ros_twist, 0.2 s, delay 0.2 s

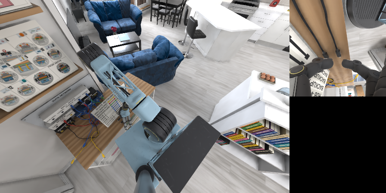R 432 105 872, -3 41 -91, -100 6 6, 20, tips 0 -23 157, 30 125 157, 0 20 160, -30 124 157. Base. Camera -7 158 1899, 41 -35 -84, -65 -76 0

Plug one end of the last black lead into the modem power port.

twist: {linear: {x: 0.001, y: 0.001, z: -0.077}, angular: {x: 0.00, y: 0.00, z: 0.00}}
gripper: {position: 0.020}
thumb: {thumb_x: 0.000, thumb_y: 0.000, thumb_z: 0.000}
index: {index_x: 0.000, index_y: 0.000, index_z: 0.000}
middle: {middle_x: 0.000, middle_y: 0.000, middle_z: 0.000}
ring: {ring_x: 0.000, ring_y: 0.000, ring_z: 0.000}
cmd_vel: {linear: {x: 0.000, y: 0.000}, angular: {z: 0.00}}
